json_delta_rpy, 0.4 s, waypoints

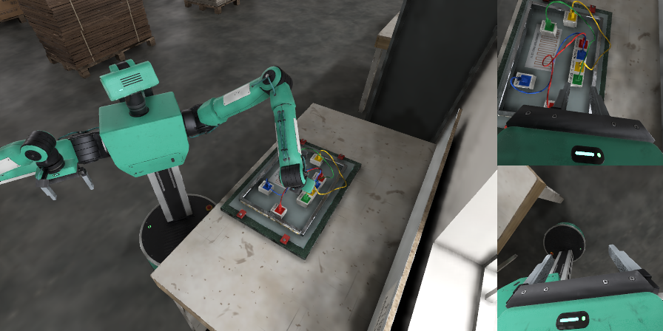R 333 -277 299, 0 0 -100, 0 -100 0, 110. L 532 533 177, -32 48 -81, 83 56 0, 38. Base. Camera 1141 92 1053, -66 23 -72, 36 93 -3

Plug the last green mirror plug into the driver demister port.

{"right": {"position": {"x": 0.0, "y": 0.2, "z": -0.1}}, "left": {"position": {"x": 1.5, "y": -2.2, "z": 44.4}, "rotation": {"roll": 0.0, "pitch": 0.1, "yaw": 0.1}}, "base": {"forward": 0.1, "left": 0.0, "turn_left": 0.0}}
